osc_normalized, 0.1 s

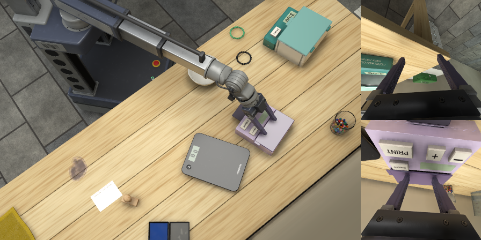R 852 -475 930, 57 -26 -78, 42 91 0, 55. L 802 171 919, 57 0 -82, 0 100 0, 80. Camera 746 -975 2255, -15 33 -93, 98 20 -9

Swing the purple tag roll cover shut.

[0.000, 0.000, 0.000, 0.000, 0.000, 0.000, -0.37, 0.000, 0.000, 0.000, 0.000, 0.000, 0.000, -1.00]
